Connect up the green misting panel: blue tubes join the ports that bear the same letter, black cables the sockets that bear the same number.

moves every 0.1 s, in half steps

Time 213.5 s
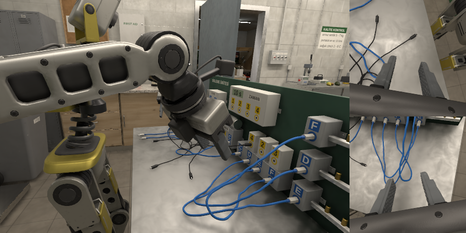C517 R520544333547581536560500420045e429514285 L487566465487574434402500519041e435513540

L421500579500564500500
L425504579501564502500
L440512576501564502503
L458526568501564502500e519500496
L487546558500564500500
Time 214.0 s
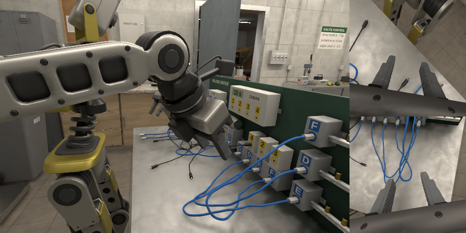C517 R520544333547581535560500420045e429514285 L471570484454575452428500570044e431513540

L513562548500564500500
L531574538501562502500
L536580530501556502500
L527578524500544500500
L516568516502530499500
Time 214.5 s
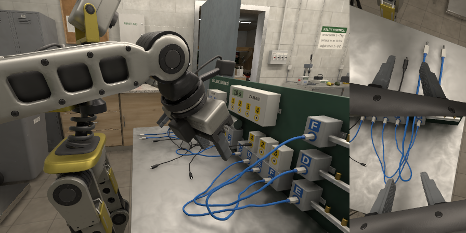C517 R521544333547581535560500420045e429514285 L478589493436574479469500595044e451521532

L507550508502518499500
L499530503
L498514501
hold
hold
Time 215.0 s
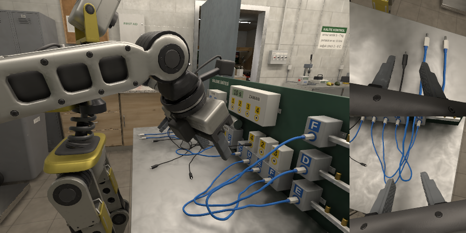C517 R520544333547581535560500420045e429514285 L478595493435574483474500597044e454524530

L495514499499498498495
L488528495499496498483
L480546493500494500500
L475558493500492500496e496518498
L478556494
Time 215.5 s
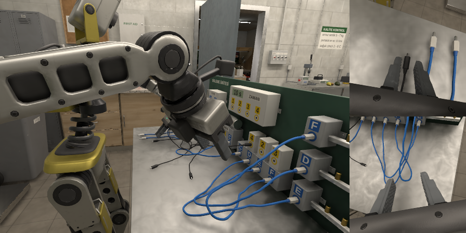C517 R520544333547581535560500420045e429514285 L474605492436574480470500595023e452527530

L485544495502496499500
L491528496
L495518499500500500500
hold
hold
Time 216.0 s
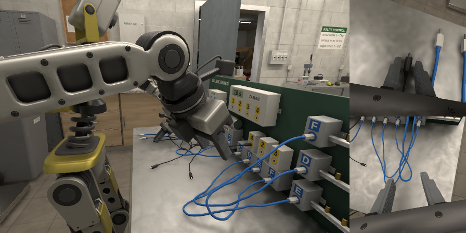C517 R521544333547581535560500420045e430514285 L472611491437574479469500595023e452530529

hold
L500500500500500500477
hold
hold
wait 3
L503490501
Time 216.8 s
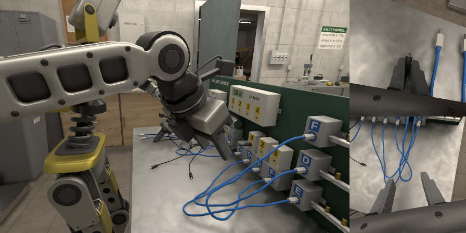C517 R520544333547581535560500420045e430514285 L472611491436574479469500595011e452530529

L504480500
L506466494500496500500
L503458485500492500500
L497460463500482500500
L489470437500472500500
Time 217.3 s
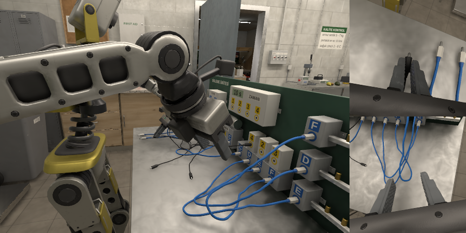C517 R521544333547581535560500420045e430514285 L472603487438575475463500593011e450527531

L481482414500464500500
L472490398498458501500
L470494391498454501500
L472494390500452500500e486508503
L474494390500452500500e492504502
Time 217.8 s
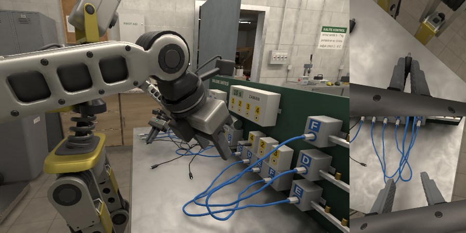C517 R521544333547581535560500420045e430514285 L466599458454575452428499569011e446529532

L479492390499454498500
L489486391497456499500
L501478393498460501500
L517470396500464500500
L527466397500468500500
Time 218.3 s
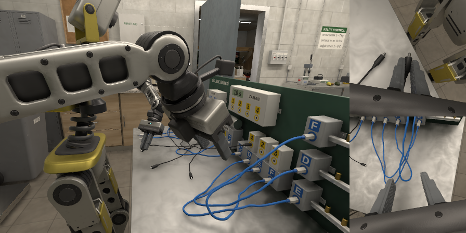C517 R520544333547581535560500420045e429514285 L465595432472575439409500541011e451532528

L532464399499468498500
L533462401500468500500
L533460401500468500500
L533460401500470500500
L533462401500470500500e557518422
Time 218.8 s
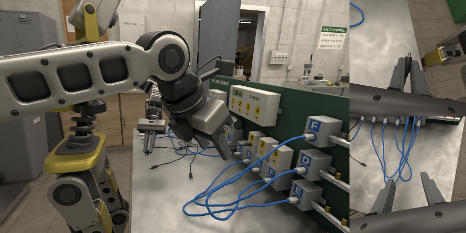C517 R520544333547581535560500420045e429514285 L475583403492575434401500512011e467537513

L535462404498468501500e550516418
L545462417498464501500
L554462437500460500500
L569464468500454500500
L584464494500448500500
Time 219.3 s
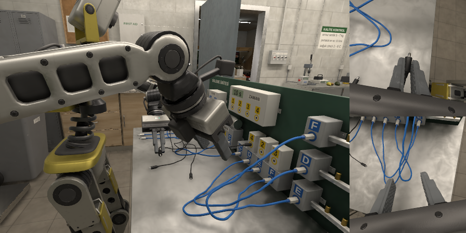C517 R520544333547581535560500420045e429514285 L487574387513575435402500481011e477540495

L596466515500442500500
L600466526500440500500
L603466531500438500500
L601466532499438498500e514486480
L601466532499440498500
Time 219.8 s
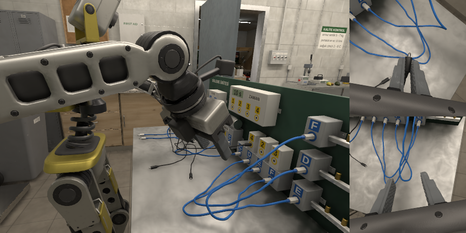C517 R520544333547581535560500420045e429514285 L516564394548574453431500428011e480539490

L599466533500440500500
L599464533500438500500
L598464534500438500500
L596466535502440499500
L594466536502440499500
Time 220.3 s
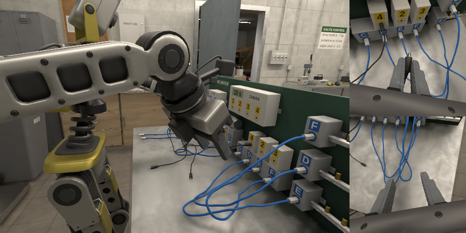C517 R520544333547581535560500420045e429514285 L543555404565575487480500402011e485533479

L591468535500442500500e525438451
L585472532500446500500e524420454
L578478527500458500500e517432453
L567488521500470500500e509450458
L556498517499482498500e505468468
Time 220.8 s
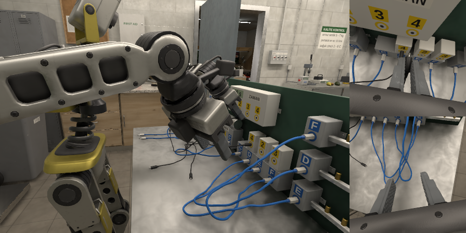C517 R520544333547581535560500420045e429514285 L564550411565575513520500402011e490517466

L545502511
L532506507
L521504504
L510502501
hold
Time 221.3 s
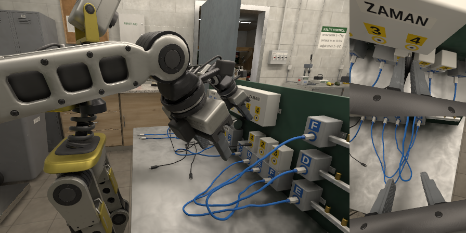C517 R521544333547581535560500420045e429514285 L570551413565574514521499402011e490515463

hold
hold
L507500501503500501500
L514502501
L516500500
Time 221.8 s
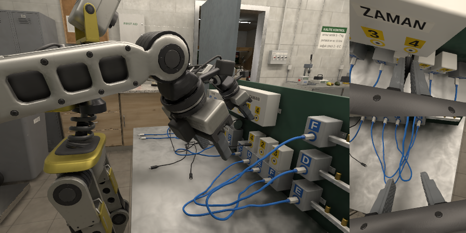C517 R520544333547581535560500420045e429514285 L572551413565574514521501402011e490515461

L514500501
L515500503
L514500504
L511500503
hold
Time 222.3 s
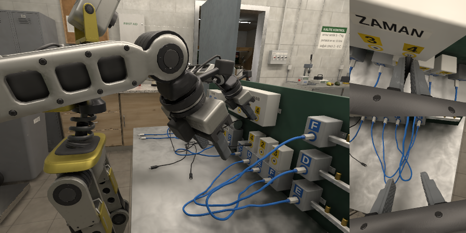C517 R520544333547581535560500420045e429514285 L574551413565575514521501402011e490514458

hold
L512500505
L518500508501498497500
L520500511501498495500
L522502515
L521500516501498495500
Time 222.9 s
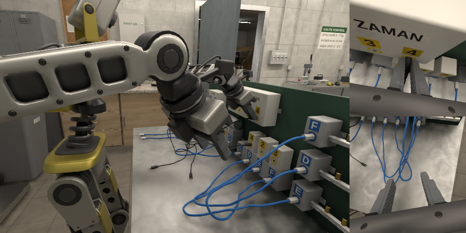C517 R520544333547581535560500420045e429514285 L575551413565575515521501402011e490514458

L526500517503498494500
L527500519
hold
hold
L520500514501498495500
L512500509502498496500
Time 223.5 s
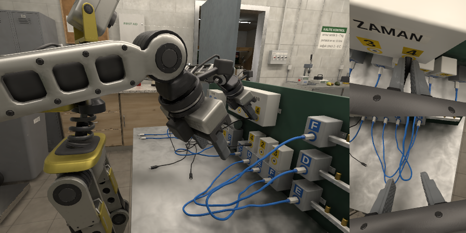C517 R520544333548581536560500420045e429514285 L575551413565575515521501402011e490514457

L505500504502500499500
L497500499500500500500
hold
L497500499
hold
hold
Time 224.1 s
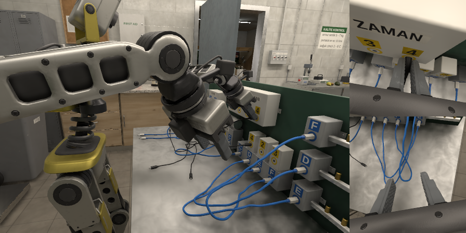C517 R521544333547581535560500420045e430514285 L575551413565574515521501402011e490514458

L497500499501500502510
L497500499501500502513
L499500498500500500500
L499498498500500500506
L493490499
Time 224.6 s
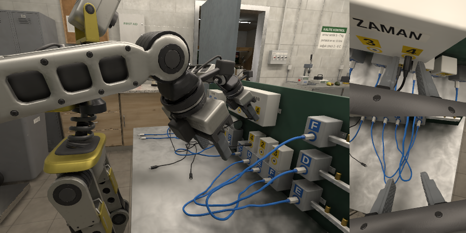C517 R520544333547581535560500420045e429514285 L575551413565575515521502402030e490514457

L483480498
L473474506
L466472517499498498503
L462482542500496500500
L462494567500494500500
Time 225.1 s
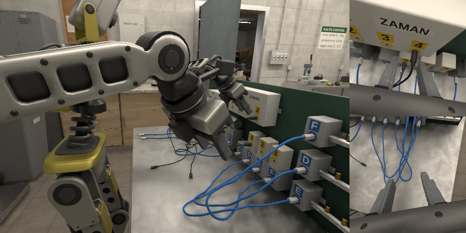C517 R520544333547581536560500420045e429514285 L567545417565574516522502402033e491512467

L464506594500494500500
L466512609500494500500
L465512617500492500500
L466512618501492502503
L466512618501492502500
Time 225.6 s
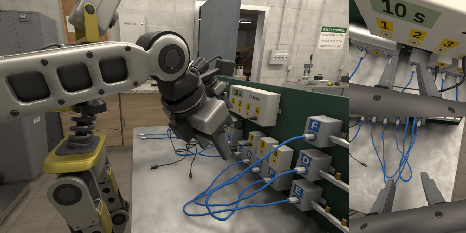C517 R520544333547581536560500420045e429514285 L558546445564574520528501404035e485516495

L466512618501492502500
L465512617498492501500
L467510616498494501503
L467510616500494500500
L467510616500492500500
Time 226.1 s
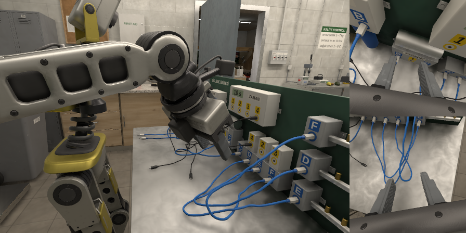C517 R520544333547581536560500420045e429514285 L548549476563574523534501406039e469518519

L467510616500492500500
L465510617501492502500
L465510617501492502500
L468512613500494500503
L471524602500494500500
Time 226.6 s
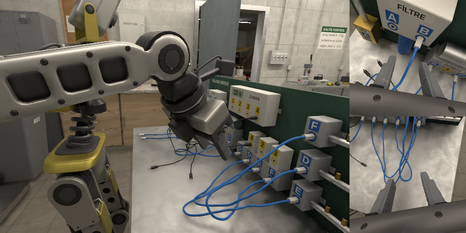C517 R520544333547581536560500420045e429514285 L539552507561574527540501408042e447518534

L473540587500492500500
L481564564500492500500
L488586544500492500500
L493606527500492500500e490524499
L494614517500494500503
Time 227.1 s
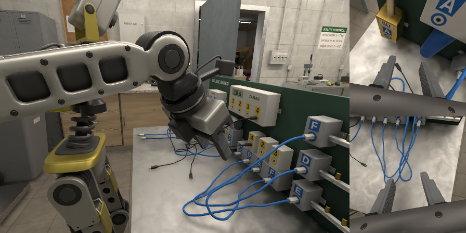C517 R520544333547581535560500420045e429514285 L534571522559575531546501411042e437522538

L495610512500494500500
L494598510500494500500
L498572508
L499546505502498499500
L499522503
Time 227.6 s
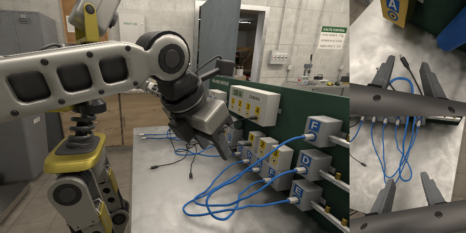C517 R520544333547581535560500420045e429514285 L533593525558574534550501413045e439530535

hold
hold
hold
L503510501497498499491
L508524502
L513542506
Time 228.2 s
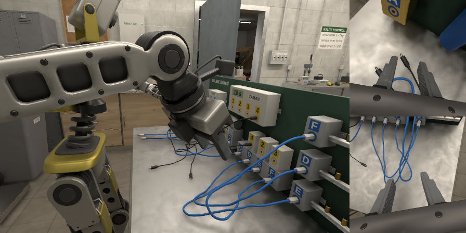C517 R520544333547581535560500420045e429514285 L533596525558574534550500414036e439532534

L518554508e522522483
L518552511500498500500e522518483
L516544507
L509534504
L506526503
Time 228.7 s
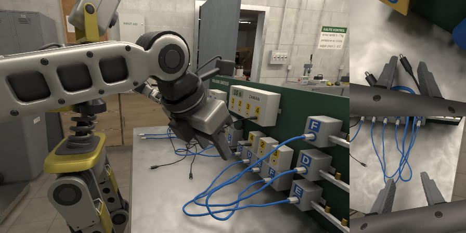C517 R521544333547581535560500420045e429514285 L538609527558574534551500414036e444537530

L502512503
hold
hold
L500500500500500500464
hold
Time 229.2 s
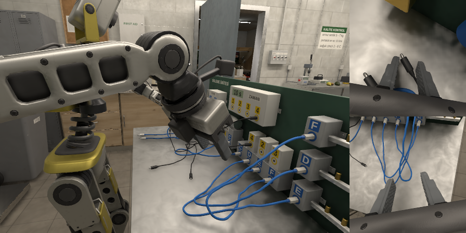C517 R520544333547581535560500420045e429514285 L538611528558574534551500414017e445538529

hold
hold
hold
hold
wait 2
L499494498
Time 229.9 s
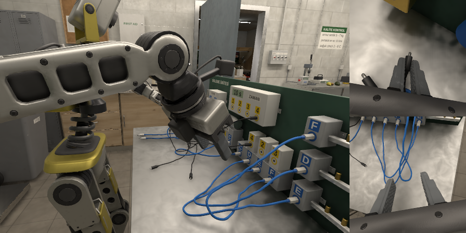C517 R520544333547581535560500420045e429514285 L538610528558574534551500414011e445538529

L496484498
L492468498500502500500
L482460501500504500500
L463464507500508500500
L444474516501514497500
